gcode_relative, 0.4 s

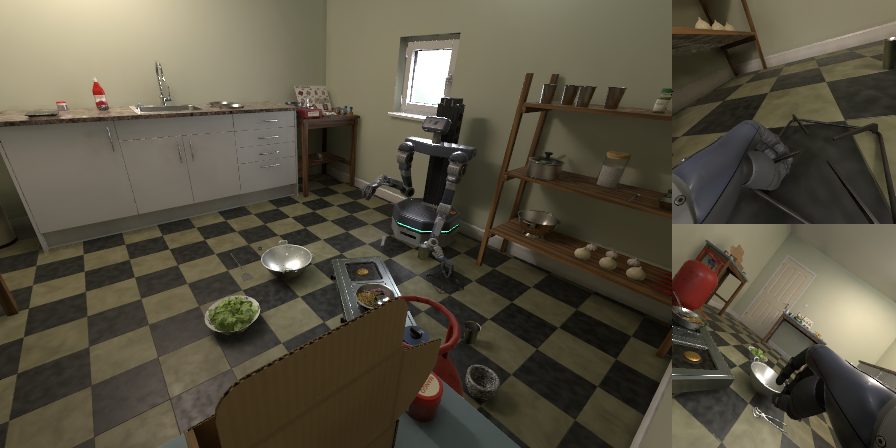R 469 -250 396, 64 6 -77, 76 7 64, 2, tips 16 33 125, 21 59 125, 5 41 129, -13 60 122, -28 62 109. L 444 425 22, 36 26 -90, 23 -96 -19, 0, tips 15 -50 120, 21 -55 125, 4 -47 123, -12 -49 122, -27 -50 109. Base. Camera 2232 1058 1241, -66 -61 -44, -69 73 3

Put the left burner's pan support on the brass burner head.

T1 G91 G1 X0.0 Y0.0 Z0.0 A0.0 B0.0 C0.0 S0.7
T2 G91 G1 X0.0 Y0.6 Z25.5 A0.0 B0.2 C-0.5 S0.0
T2 M100 (thumb) 1.2 -6.0 -5.9
T2 M100 (index) 0.0 4.3 -2.4
T2 M100 (middle) 0.4 3.0 -1.6
T2 M100 (ring) 0.0 1.2 0.0
T2 M100 (little) -1.3 0.5 -0.7
